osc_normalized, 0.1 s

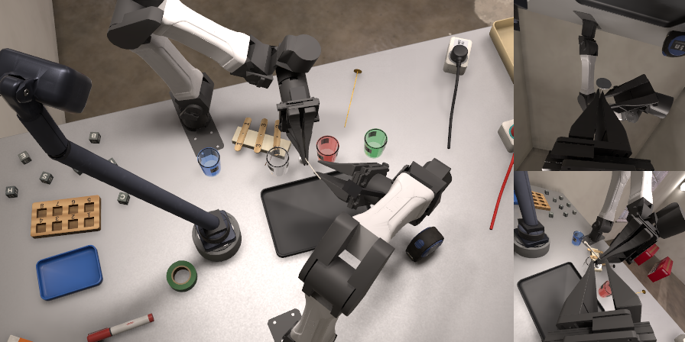R 226 -24 198, -46 84 -27, 58 52 63, 20. L 214 25 160, -24 -97 -11, 97 -24 -3, 2. Camera -25 -482 1280, 11 42 -90, 92 -39 -6

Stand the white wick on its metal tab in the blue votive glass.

[-0.013, 0.005, 0.000, 0.002, 0.007, 0.006, 0.46, 0.000, 0.000, 0.000, 0.000, 0.000, 0.000, 0.96]
